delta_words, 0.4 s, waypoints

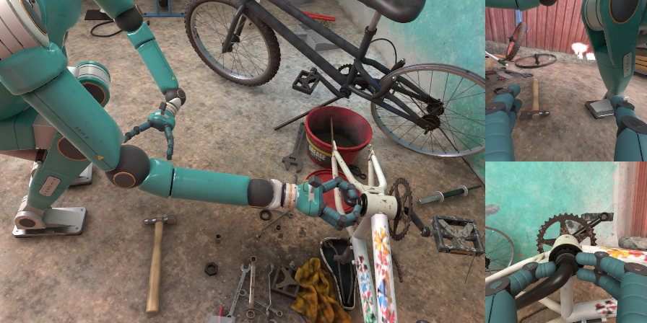R 312 663 534, 99 -1 -10, -10 8 -99, 25, tips 0 -21 129, 12 20 131, -12 20 131. L -247 809 849, -26 13 -96, -96 -13 24, 126, tips 0 75 145, 12 -74 147, -12 -74 147. Camera 1002, 4 71 70, 100 -6 0

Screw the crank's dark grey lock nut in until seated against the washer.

R right 0 tipaway 34 tipright 3 open 8t500496500i500504500m500505500 L right 0
